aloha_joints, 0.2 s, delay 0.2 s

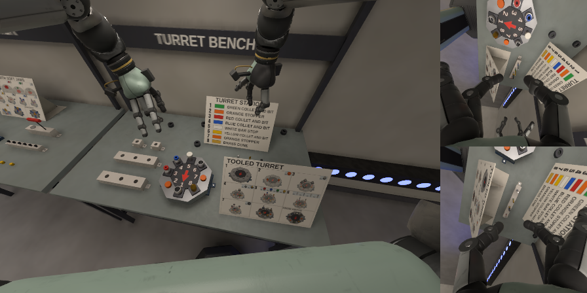R joints 138 23 -126 94 -72 41 139, 555 -161 453, 3 1 -100, 97 25 3, 35, tips 0 -27 145, 23 102 129, 0 25 146, -23 102 129. L joints 129 38 -114 95 -71 41 -30, 552 159 446, -2 -32 -95, 100 -2 -2, 36, tips 0 27 145, 23 -102 129, 0 -26 146, -23 -103 129. Torso joints 851. Base. Head -5 50. Camera 133 -6 753, 64 -6 -77, -9 -100 0
[2.250, 0.660, -1.995, 1.650, -1.239, 0.724, -0.521, 0.28, 0.000, 0.027, 0.145, 0.023, -0.102, 0.129, 0.000, -0.026, 0.146, -0.023, -0.103, 0.129, 2.411, 0.402, -2.195, 1.635, -1.264, 0.718, 2.431, 0.27, 0.000, -0.027, 0.145, 0.023, 0.102, 0.129, 0.000, 0.025, 0.146, -0.023, 0.102, 0.129, 0.851, 0.000, 0.000, 0.000, -0.086, 0.872]

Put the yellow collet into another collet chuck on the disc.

[2.250, 0.663, -1.998, 1.647, -1.239, 0.725, -0.527, 0.28, 0.000, 0.028, 0.145, 0.023, -0.102, 0.129, 0.000, -0.026, 0.146, -0.023, -0.103, 0.129, 2.409, 0.396, -2.194, 1.630, -1.264, 0.720, 2.432, 0.28, 0.000, -0.027, 0.145, 0.023, 0.102, 0.129, 0.000, 0.026, 0.146, -0.023, 0.102, 0.130, 0.851, -0.007, -0.093, 0.001, -0.084, 0.872]
